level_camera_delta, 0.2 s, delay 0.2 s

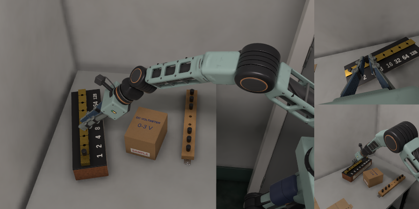R -238 953 829, -71 71 4, 5 0 100, 16. Base. Camera 1907, 0 72 69, 100 0 0

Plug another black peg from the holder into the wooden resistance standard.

R492508497500500501484 B500500500
